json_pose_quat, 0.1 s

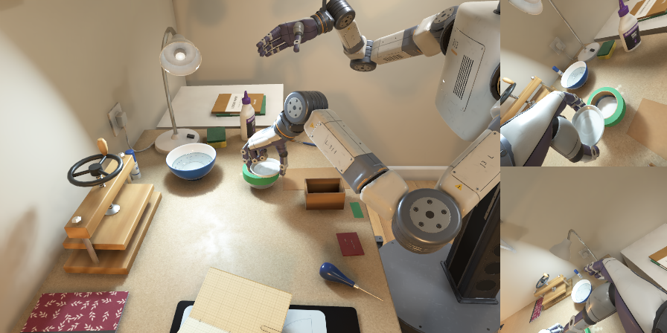R 570 -141 336, 44 83 -35, 88 -48 -5, 96, tips 15 -12 123, 21 106 124, 4 106 125, -13 107 122, -28 104 102. L 597 119 108, 2 1 -100, -90 43 -1, 76, tips 15 -4 124, 24 -95 126, 6 -95 125, -10 -42 56, -22 -42 51. Camera 552 865 637, 10 -81 -58, -100 -8 -6
{"right": {"position": [0.570, -0.141, 0.336], "rotation": [0.309, -0.714, -0.405, -0.481], "gripper": 0.096, "thumb": [0.015, -0.012, 0.123], "index": [0.021, 0.106, 0.124], "middle": [0.004, 0.106, 0.125], "ring": [-0.013, 0.107, 0.122], "little": [-0.028, 0.104, 0.102]}, "left": {"position": [0.597, 0.119, 0.108], "rotation": [0.012, -0.533, 0.846, 0.001], "gripper": 0.076, "thumb": [0.015, -0.004, 0.124], "index": [0.024, -0.095, 0.126], "middle": [0.006, -0.095, 0.125], "ring": [-0.010, -0.042, 0.056], "little": [-0.022, -0.042, 0.051]}}

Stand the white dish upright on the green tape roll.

{"right": {"position": [0.570, -0.142, 0.336]}, "left": {"position": [0.610, 0.077, 0.108], "rotation": [0.011, -0.473, 0.881, -0.004], "gripper": 0.062, "thumb": [0.015, -0.016, 0.124], "index": [0.023, -0.089, 0.126], "middle": [0.006, -0.089, 0.125], "ring": [-0.011, -0.043, 0.056], "little": [-0.021, -0.042, 0.051]}}
